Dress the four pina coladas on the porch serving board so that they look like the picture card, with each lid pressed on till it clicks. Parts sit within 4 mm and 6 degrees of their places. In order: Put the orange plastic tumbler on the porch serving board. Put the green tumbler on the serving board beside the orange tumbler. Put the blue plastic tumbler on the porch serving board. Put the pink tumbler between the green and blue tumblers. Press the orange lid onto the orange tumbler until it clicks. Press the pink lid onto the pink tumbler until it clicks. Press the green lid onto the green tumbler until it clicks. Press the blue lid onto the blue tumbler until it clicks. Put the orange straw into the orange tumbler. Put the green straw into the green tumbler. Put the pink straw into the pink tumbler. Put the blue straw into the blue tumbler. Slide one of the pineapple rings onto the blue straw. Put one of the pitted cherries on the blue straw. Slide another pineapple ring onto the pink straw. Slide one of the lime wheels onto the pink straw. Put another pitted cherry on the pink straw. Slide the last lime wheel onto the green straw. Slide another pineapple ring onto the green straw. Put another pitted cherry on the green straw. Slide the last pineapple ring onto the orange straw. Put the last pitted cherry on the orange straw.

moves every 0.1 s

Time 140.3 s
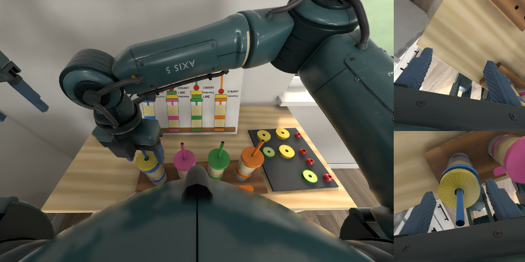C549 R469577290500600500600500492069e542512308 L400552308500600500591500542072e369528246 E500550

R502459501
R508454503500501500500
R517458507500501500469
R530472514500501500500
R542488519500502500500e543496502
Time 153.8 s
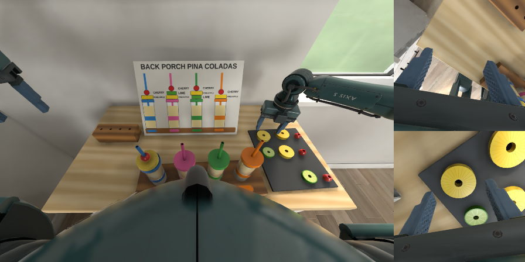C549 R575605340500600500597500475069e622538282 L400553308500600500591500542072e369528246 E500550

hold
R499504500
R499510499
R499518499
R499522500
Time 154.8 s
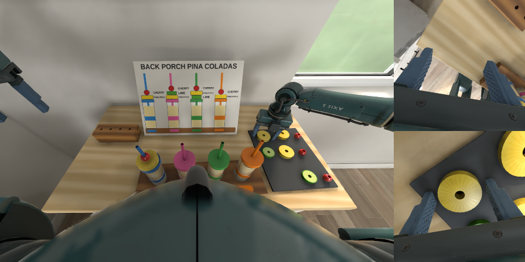C549 R574615340500600500597500475069e621541283 L400553308500600500591500542072e369528246 E500550

R500500500
R500500500500500500477
hold
hold
hold
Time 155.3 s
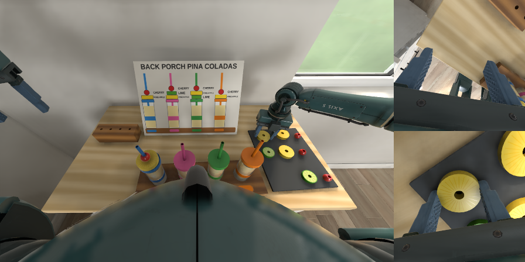C549 R574615340500600500597500475051e621542283 L400553308500600500591500542072e369528246 E500550

hold
hold
R500499500
R500494500500500500496
R499486500
R497474498500499500500
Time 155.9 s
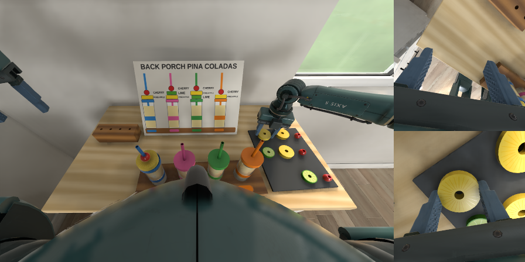C549 R574611339500600500597500475050e622541283 L400553308500600500591500542072e369528246 E500550

R492464495
R485457490500498500500
R479456484e499482501 Le500501500
R473459480500498500500e497482503
R469463478500498500500e494483506
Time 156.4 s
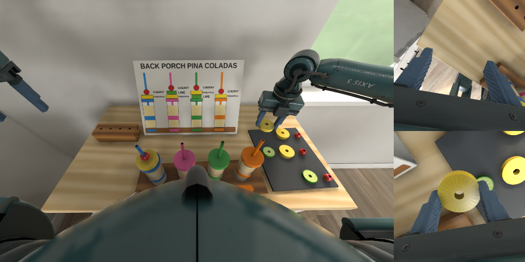C549 R563588332500600501598500478050e622532283 L400552308500600500591500542072e369528247 E500550

R467466477499497500500e492486509
R466468475
R464471474500498500500
R462472474500497500500
R462473473
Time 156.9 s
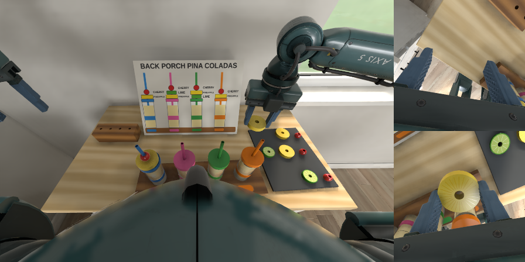C549 R544572318500600500598500483050e616524289 L400552308500600500591500542072e369528247 E500550

R462473473500498500500
R463473473500498500500e475477516
R463473473499497501500e473475514
R462473473
R462474474500498500500
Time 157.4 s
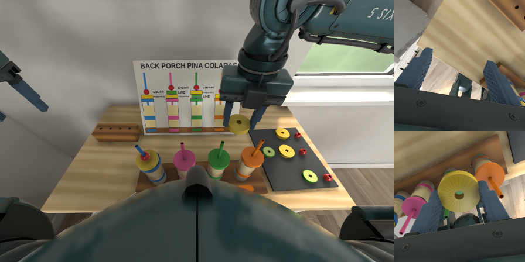C549 R526558304500600500599500486050e601512298 L400552308500600500591500542072e369528247 E500550

R462476473500497500500
R463481473500497501500
R468493477500498501500
R475505483500498500500
R486512490500498500500
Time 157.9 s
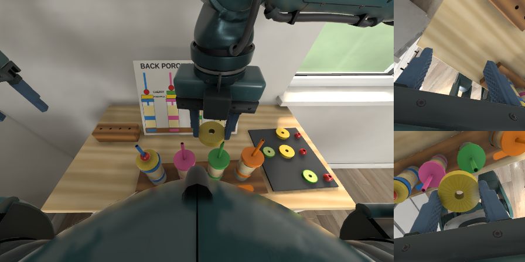C549 R508553291501600501600499491050e583503303 L400552308500600500591500542072e369528247 E500550

R494514496e495502503
R499509499
hold
hold
R494500501
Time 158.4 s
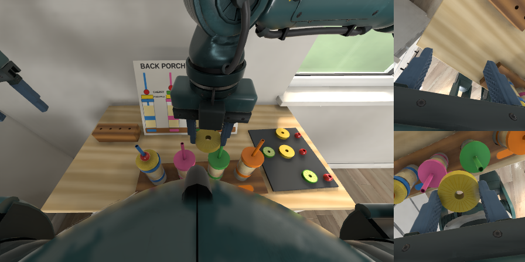C549 R507556290500600500600500491050e581504304 L400552308500600500591500542072e369528247 E500550

R487501502
R477502503
R471502504
R473503503
R480504503
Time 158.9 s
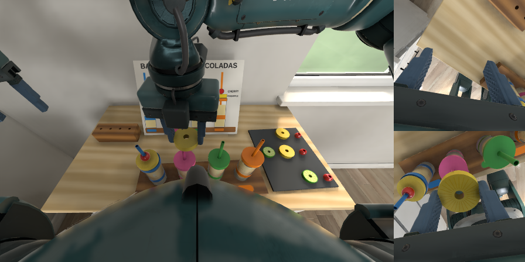C549 R495557291501600500600499491050e570504306 L400552308500600500591500542072e369528247 E500550

R490507502
R496510500
R499513500
R500516500e500505502
R500523500e500507503
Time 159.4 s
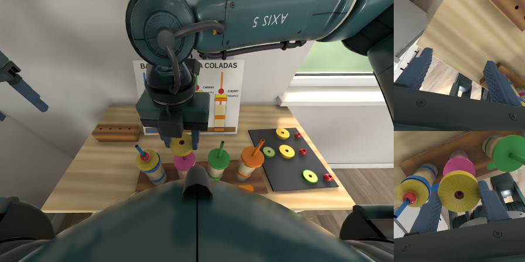C549 R493564292500600500600500491050e567506308 L400552308500600500591500542072e369528247 E500550

R500529499
R500530499
R501527500
R501520500
R500514500
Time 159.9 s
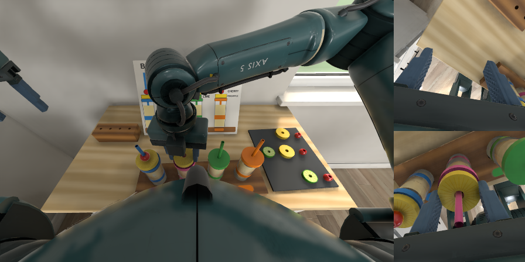C549 R493578291500600500600500491050e566512310 L400552308500600500591500542072e369528247 E500550

R500507500
hold
hold
R500501500500500500519
hold
hold
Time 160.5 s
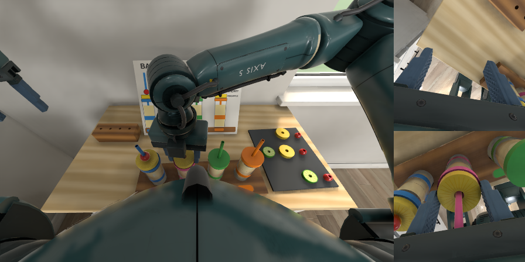C549 R493579292500600500600500491060e566513310 L400552308500600500591500542072e369528247 E500550

hold
hold
R500499500
R500496500
R500490500
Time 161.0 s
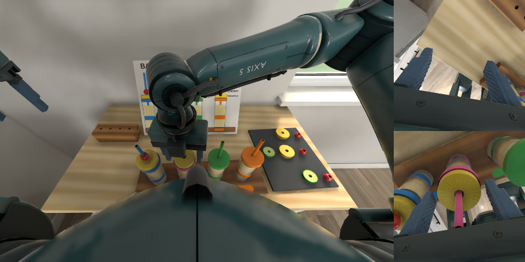C549 R493578291500600500600500491069e566513310 L400552308500600500591500542072e369528247 E500550

R500479500500501500500
R500466500500502500500
R503458501500503500500
R508455505500505500500e512478490
R517463510500507500490e520483490
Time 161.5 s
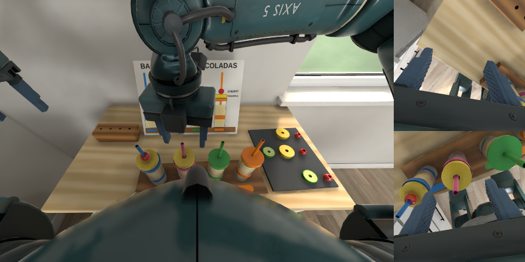C549 R495558293500600501599500485069e569505307 L400552308500600500591500542072e369528247 E500550

R528477517500508500500e531494491
R537495523499509500500e538505492
R542509526499509500500
R544517525500509500500
R544520524500509499500
